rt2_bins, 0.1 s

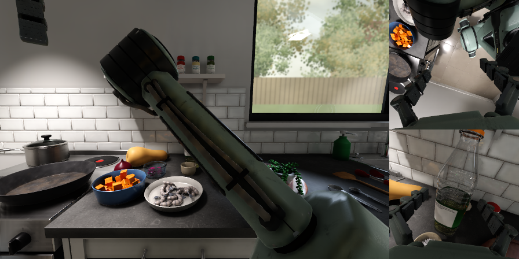R 661 -583 139, 83 -53 -18, -53 -85 0, 116. L 355 -58 374, 0 0 -100, -99 15 0, 116. Camera 134 -66 292, 70 -70 -13, -71 -71 0

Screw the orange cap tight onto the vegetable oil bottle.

0 131 127 128 128 128 128 0 128 128 128 128 128 128 0
